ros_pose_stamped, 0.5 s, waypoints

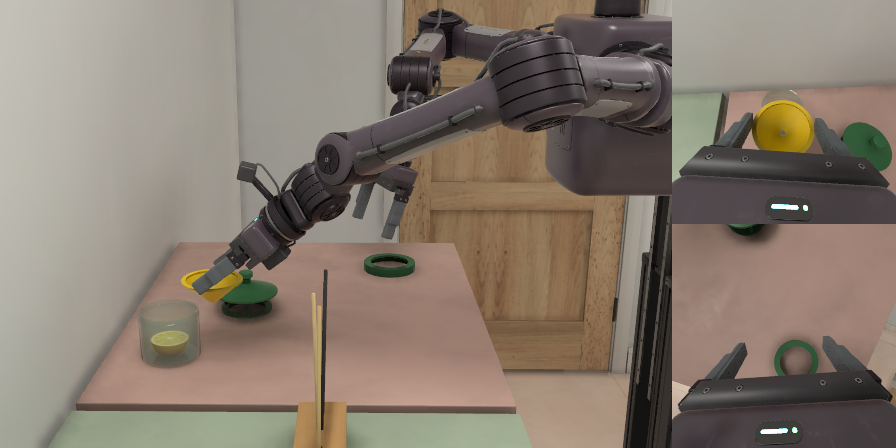R 437 -137 961, 32 9 -94, 43 -90 6, 110. L 685 224 988, 77 -13 -63, -17 -99 0, 88. Base. Camera 495 1379 1406, 1 -96 -28, -100 -1 0
right_pose: {position: {x: 0.4366, y: -0.1368, z: 0.9608}, orientation: {x: -0.961, y: -0.223, z: -0.166, w: 0.006}}
right_gripper: {position: 0.1097}
left_pose: {position: {x: 0.6847, y: 0.2241, z: 0.9879}, orientation: {x: 0.898, y: -0.077, z: 0.431, w: 0.035}}
left_gripper: {position: 0.0878}
base: {forward: 0.0000, left: 0.0000, turn_left: 0.000}

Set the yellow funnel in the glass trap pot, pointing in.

right_pose: {position: {x: 0.4077, y: -0.1869, z: 0.9294}, orientation: {x: -0.881, y: -0.474, z: -0.008, w: -0.001}}
left_pose: {position: {x: 0.6836, y: 0.2242, z: 0.9888}, orientation: {x: 0.899, y: -0.077, z: 0.430, w: 0.036}}
left_gripper: {position: 0.0844}
